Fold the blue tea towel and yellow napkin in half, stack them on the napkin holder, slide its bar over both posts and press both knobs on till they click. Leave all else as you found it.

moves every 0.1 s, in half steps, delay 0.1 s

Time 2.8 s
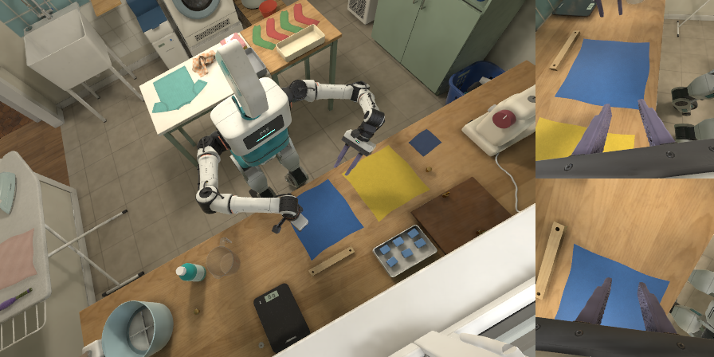C565 R480780315500600500437500578048e406718327 L533780372457581460432500573049e564765462

R505502486500526500500 L501506424529524452500e486436341
R503502490500516498500 L503504416533520454500e472404351
R502500494500508498500 L504502414531516456500e457390366
Re498496500 L505500420527512458500e440392384
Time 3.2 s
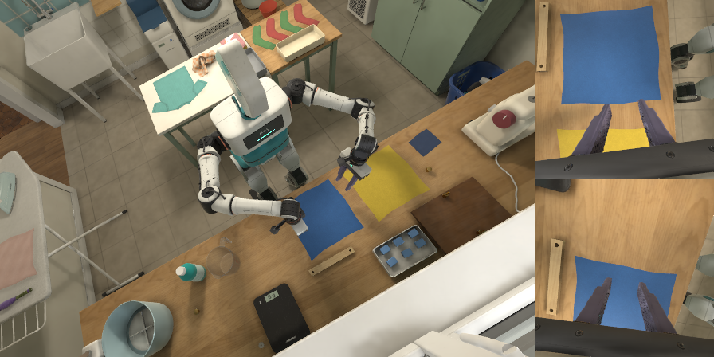C565 R481780312500600501449500586048e407718327 L534781354483598488446501584049e558747429

L504500438520508467500e442416414
L503500460513504479500e454446445
L503500478505500490500e476472477
hold
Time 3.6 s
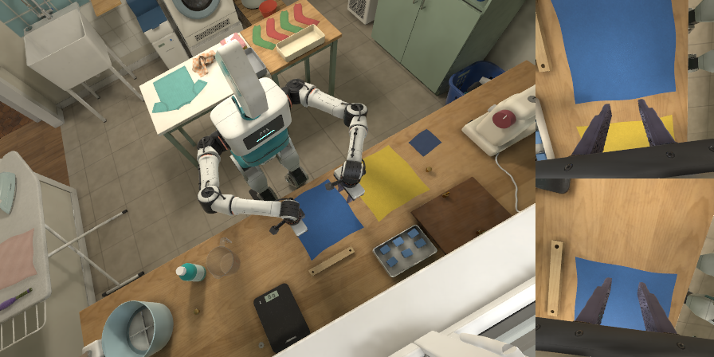C565 R481780312500600500449500586048e407718328 L535780344500600501449499586049e548734415

L500502498498500500500
R500502500
hold
R500510500 L500510500
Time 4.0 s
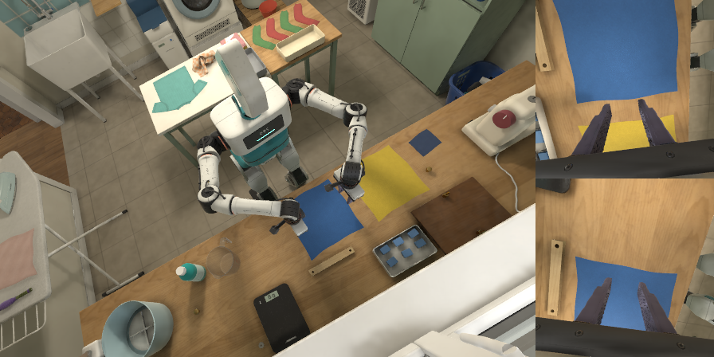C565 R481780313500600500449500586048e407718328 L535780344500600500449500586049e548734415

R500522502 L500522502
R498544502500502500500 L502544504
R498566502 L504566506500502500500
R498578502 L504578504
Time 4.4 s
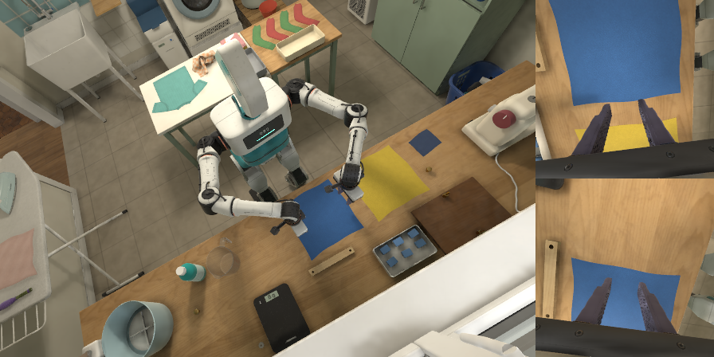C565 R481789313500600500450500586048e407722326 L535790345500600500450500586049e550739416

R498580504498502502500 L504580504
R498570502 L504568504498500502500
R500556502500500500500 L502556504
R498536500 L500538502
